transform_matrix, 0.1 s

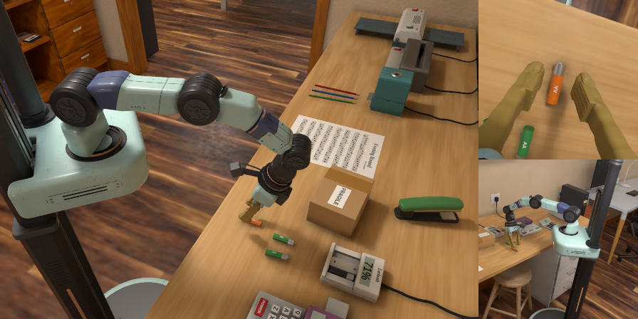R 348 -115 51, -30 28 -91, 68 73 0, 30. Camera 129 -643 703, 26 71 -66, 94 -34 0
matrix: -0.668 0.683 -0.296 0.348 0.623 0.731 0.279 -0.115 0.406 0.002 -0.914 0.051; gripper: 0.030

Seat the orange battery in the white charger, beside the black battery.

matrix: -0.669 0.682 -0.296 0.349 0.622 0.732 0.277 -0.114 0.405 0.002 -0.914 0.043
